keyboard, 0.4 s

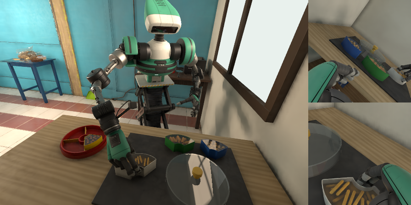R -56 423 360, 41 91 10, 23 0 -97, 60, tips 15 7 125, 23 82 125, 6 82 126, -10 41 66, -21 39 59. L 196 396 741, -82 26 -51, -53 1 85, 96, tips 15 12 123, 21 -106 124, 4 -106 125, -13 -107 122, -28 -104 102. Base. Camera 467, 1 44 90, 100 -3 0

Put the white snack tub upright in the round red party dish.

R> x18 thumb 1 25 -3 index -1 -9 -1 middle 0 -9 -3 ring 0 0 -3 little -1 0 -3
